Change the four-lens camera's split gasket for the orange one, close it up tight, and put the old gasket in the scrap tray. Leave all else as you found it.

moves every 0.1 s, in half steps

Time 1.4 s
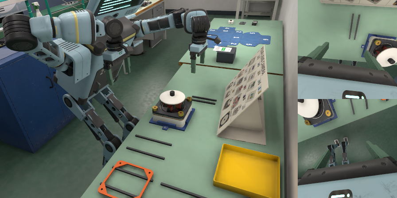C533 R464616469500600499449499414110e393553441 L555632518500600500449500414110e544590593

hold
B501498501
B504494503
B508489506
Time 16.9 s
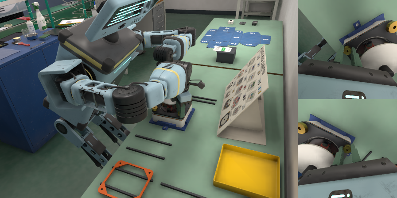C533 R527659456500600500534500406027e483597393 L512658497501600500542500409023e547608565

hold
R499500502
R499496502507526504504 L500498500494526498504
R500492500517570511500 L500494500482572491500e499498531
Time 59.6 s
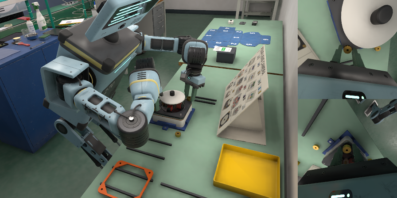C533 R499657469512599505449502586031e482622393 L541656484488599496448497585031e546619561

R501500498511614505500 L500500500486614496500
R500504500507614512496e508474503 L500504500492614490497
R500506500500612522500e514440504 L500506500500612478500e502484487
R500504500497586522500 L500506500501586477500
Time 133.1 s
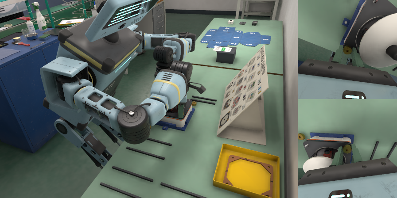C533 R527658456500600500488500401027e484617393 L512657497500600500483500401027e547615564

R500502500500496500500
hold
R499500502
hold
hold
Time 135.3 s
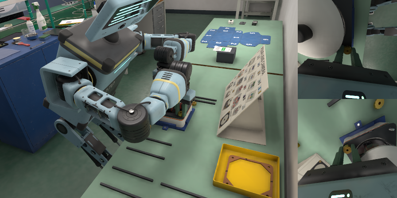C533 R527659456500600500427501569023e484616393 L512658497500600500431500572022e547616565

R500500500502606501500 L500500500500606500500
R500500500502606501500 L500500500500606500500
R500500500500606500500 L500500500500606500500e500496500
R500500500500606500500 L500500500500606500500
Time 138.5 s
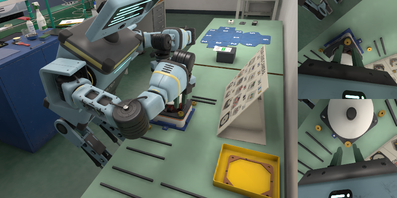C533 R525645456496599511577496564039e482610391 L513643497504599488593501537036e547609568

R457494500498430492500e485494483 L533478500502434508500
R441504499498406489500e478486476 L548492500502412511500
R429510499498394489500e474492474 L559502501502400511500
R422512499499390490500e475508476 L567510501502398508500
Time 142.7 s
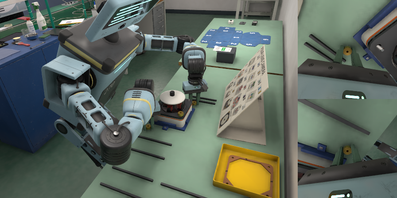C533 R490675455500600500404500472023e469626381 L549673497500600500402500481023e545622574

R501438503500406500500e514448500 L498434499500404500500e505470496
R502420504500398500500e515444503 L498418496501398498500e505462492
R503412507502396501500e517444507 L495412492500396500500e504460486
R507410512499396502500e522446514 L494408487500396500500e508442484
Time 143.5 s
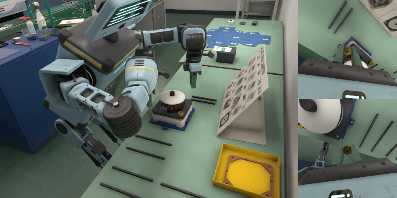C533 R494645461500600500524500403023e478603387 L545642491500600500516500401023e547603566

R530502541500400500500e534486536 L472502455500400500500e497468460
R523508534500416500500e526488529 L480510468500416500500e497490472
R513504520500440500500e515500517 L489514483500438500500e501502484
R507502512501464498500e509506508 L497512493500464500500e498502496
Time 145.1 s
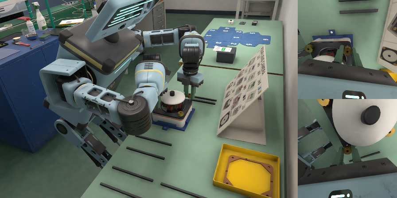C533 R499655469500600500582500443023e485608394 L541654483500600501576500436023e547604560

R500522500 L498520499498500499500
R500516500 L499516502
R501514498 L500512500
R501510498 L500510500
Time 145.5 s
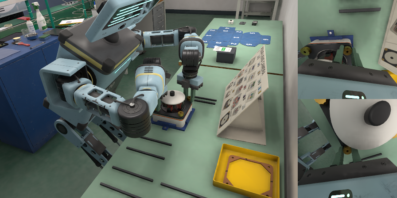C533 R499659469500600500582500443023e485611394 L540658483500600500577500436024e547606560

R500506500 L500506500
hold
hold
R503504499500548500500e498494499 L500502500500548500500e500498500
R503504499500598500500 L500502500500598500500
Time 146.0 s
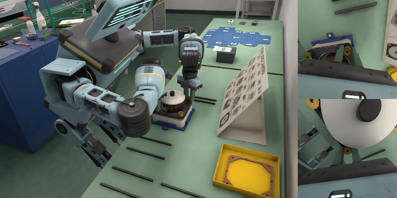C533 R499659469500600500566500425023e484610393 L540658483501600500558500419023e547606560

R503502499500616500500 L500502500499616502500
R503502499500618500500 L500502500499616502500e500500500
R503502499500620500500 L500502500500616500500
R501502498500618500500 L500502500500616500500
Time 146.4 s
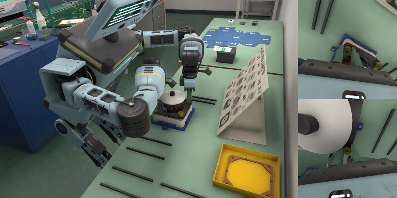C533 R499659469500600500485500401023e484610393 L540658484500600500475500403023e547606560

R501502498500618500500e498494499 L500500500500618500500
R501502498500618500500 L502500501500618500500
R500500500500620500500 L502500501500618500500e500498500
R500500500500618500500 L502500501500616500500
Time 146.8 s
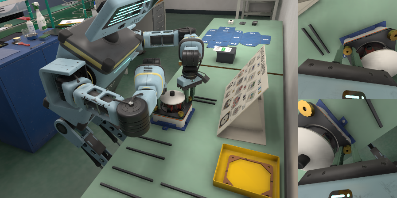C533 R499659469501600500414501449023e484610393 L540658484500600500409500458023e547607560

R501500498499620502500 L502500501500616500500
R501500498499618502500 L502498501500616500500e500500500
R501500498500618500500 L502498501500616500500
R501500498499618502500e500490500 L500498500500616500500
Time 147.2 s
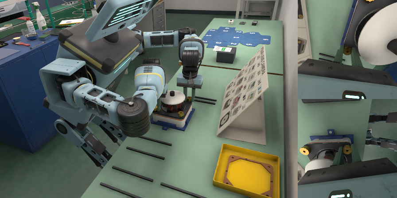C533 R499659469501600500406500534023e484610393 L541658484500600500409500542023e547608560

R500498500499618502500 L503498499500618500500
R500498500500616500500 L503498499500618500500e500496500
R500498500500616500500 L501498498500616500500
R500498500500616500500 L501496498500616500500
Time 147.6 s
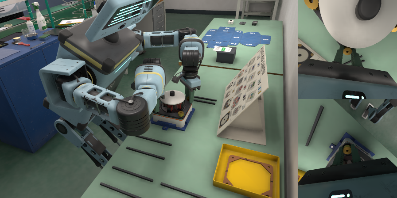C533 R499659469500600500466500594023e484608393 L541658484500600500475500597023e547608560

R499496502499616502500 L501496498500616500500e500498500
R499496502500618500500 L501496498500618500500
R500496500500618500500 L501496498500618500500
R500496500500616500500e500488500 L500496500500616500500e499496502
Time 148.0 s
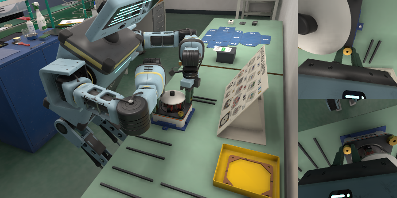C533 R499659469500600500551500586022e484608393 L541658483500600500559500581023e547609560

R500496500500616500500 L500494500500616500500
R500496500497610501510 L500494500500608500510
R500496500497568501505 L500496500500568500504
R502498501500524500500 L501496498500524500500
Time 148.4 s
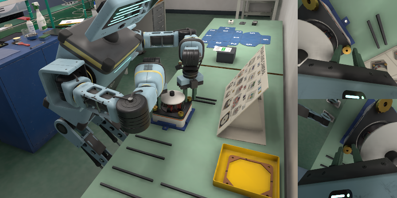C533 R499658469500600500592500539026e484606393 L541657483500600500595500531028e547609560

L498500499
R503500499501492498504 L500500500501492503504
R503496499502452487500 L499496502498452513500e501500510
R503492499504408476500 L501492503496410524500
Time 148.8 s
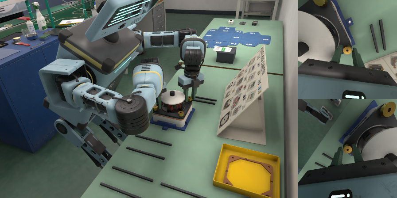C533 R499658469506600502580494559030e483606392 L541657483494600498585506553031e547609561

R502492501499388480500e485490483 L500494500502390518500
R501496503490382489500 L499500502511386509500
R499500502487384494500 L500500500513386506500e501490503
R498502499488384497500 L500500500514384504500
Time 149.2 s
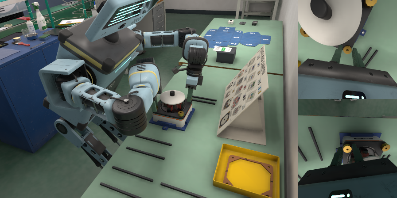C533 R499657469512599504506495600030e482605390 L541656484488599496515506599031e547609563

R500500500488384497500e500496500 L500500500514384504500
R500500500487386494500 L500500500514386504500
R500500500487386494500e498492499 L502500501514386504500e500488500
R500500500486384496500 L500500500514384504500
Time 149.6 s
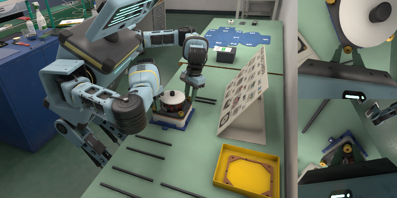C533 R499657469512599504435505576030e481604390 L541656484488599496443497582031e547607563

R500500500488384497500 L500500500514384504500
R500500500489384495500e498496499 L500500500514384504500e498486499
R500500500489386495500 L500500500514386504500
R500500500487384494500 L500500500514386504500
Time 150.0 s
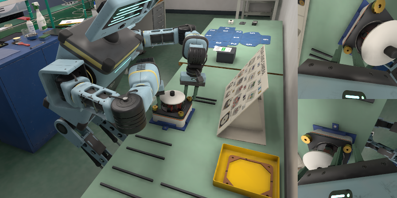C533 R499657469511599505401512488030e481604390 L541656484489599496401489498031e547604563

R500500500487384494500e500494500 L500500500514386504500e498488499
R500500500486384496500 L500498500514384504500
R500500500486386496500 L500500500514384504500
R500500500486386496500e500496500 L500500500514384504500e500486500
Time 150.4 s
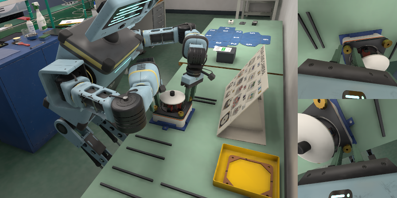C533 R499657469511599504446510416030e481603390 L541656484489599496439490422031e547602563

R500500500487384494500 L500500500514384504500
R500500500489384495500 L500500500514384504500e499486502
R500500500488386497500e498494496 L500500500514386504500
R500500500488386497497 L500500500512388503496e497474501
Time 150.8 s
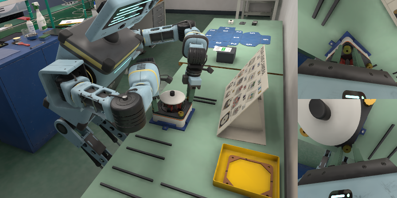C533 R499657469511599505530501404029e481602390 L541656483489599496521499402031e547599563

R500504500487392506500 L498502499510394492500e493456493
R500508500486402517500 L497508501514402483500e484426473
R500502500490430515500 L500504500511430483500e481424474
R500502500496468507500 L502500501504468491500
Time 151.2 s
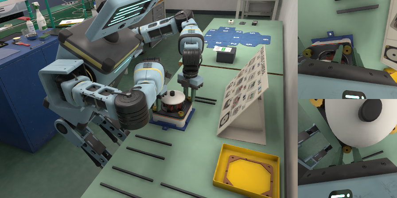C533 R499658469501600500579500439027e483602393 L541657483500600500573500432027e544585559

L499502502501492498500
hold
R500498500500502500472 L500500500499500502472
hold
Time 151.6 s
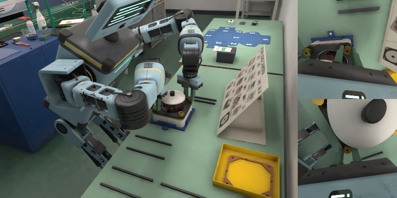C533 R499658469500600500580500440024e484602393 L541657484500600500574500433023e544585559

R500500500500500500500
hold
L500500500500502500500
R500500500500530500500 L500500500500532500500
R500500500500578500500 L500500500500578500500e502506501
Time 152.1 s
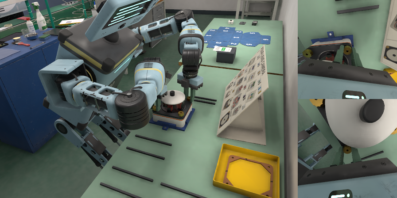C533 R499658469500600500574500433023e484602393 L541657484500600500567500426023e544585559

R500500500500608500500 L500500500500606500500
R500500500500616500500e498488499 L500500500500616500500
R500500500500616500500 L500500500500616500500
R500500500500616500500 L500500500500616500500e504514505
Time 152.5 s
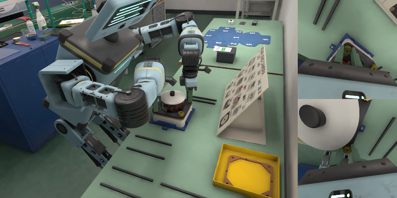C533 R499658469500600500500500400023e484601393 L541657484500600500490500400022e545589559

R500500500499616502500 L500500500499616502500
R500500500499618502500 L500500500499616502500e503514502
R499500502500616500500 L500500500499616502500
R499500502500616500500 L500500500499618502500e502510504
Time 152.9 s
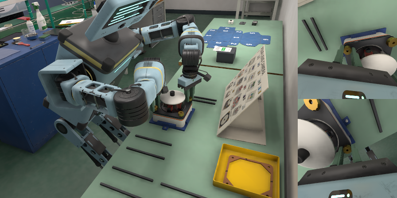C533 R499658469501600500423501436023e483599393 L541657484500600500417500444022e545592560

R502500501501618503500 L500500500499618502500
R500500500499618502500e500488500 L500500500499616502500
R500500500499618502500 L500500500499616502500e502510501
R500500500499616502500 L500500500499616502500
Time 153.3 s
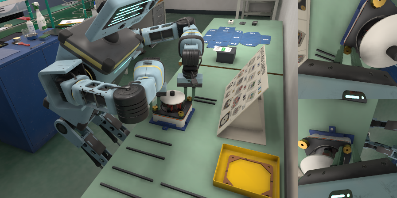C533 R499658469501600500402501519023e483597393 L541657484500600500404500528022e546594560

R500500500501618503500 L500500500500616500500
R500500500500618500500 L500500500500618500500e503508502
R500500500500616500500e499488502 L500500500500616500500
R500500500500616500500 L500500500500616500500
